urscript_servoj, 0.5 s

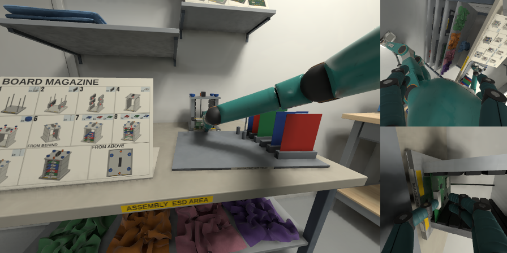R joints 43 72 -52 80 0 -54 102, 599 -626 55, 69 -64 -34, 25 -22 94, 18, tips 0 -18 145, 12 17 147, -12 17 147. L joints -53 30 52 131 -61 87 -59, 94 363 85, 40 -71 -58, 61 -27 75, 126, tips 0 75 145, 12 -74 147, -12 -74 147. Torso joints 478. Base. Head -46 16. Camera 173 -67 229, 67 -69 -28, -72 -70 0
servoj([0.7438, 1.2653, -0.9030, 1.3999, -0.0056, -0.9485, 1.7839]) # right
rq_move(218) # right
set_thumb([0.000, -0.018, 0.145]) # right
set_index([0.012, 0.017, 0.147]) # right
set_middle([-0.012, 0.017, 0.147]) # right
servoj([-0.9248, 0.5273, 0.9120, 2.2949, -1.0559, 1.5154, -1.0315]) # left
rq_move(0) # left
set_thumb([0.000, 0.075, 0.145]) # left
set_index([0.012, -0.074, 0.147]) # left
set_middle([-0.012, -0.074, 0.147]) # left
set_torso([0.478])
set_base([0.000, 0.000, 0.0000])
set_head([-0.8012, 0.2804])

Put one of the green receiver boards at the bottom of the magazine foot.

servoj([0.6564, 1.3391, -0.8809, 1.6270, -0.0173, -1.0641, 1.8228]) # right
rq_move(207) # right
set_thumb([0.000, -0.021, 0.146]) # right
set_index([0.012, 0.019, 0.147]) # right
set_middle([-0.012, 0.019, 0.147]) # right
set_base([0.000, 0.000, 0.0001])
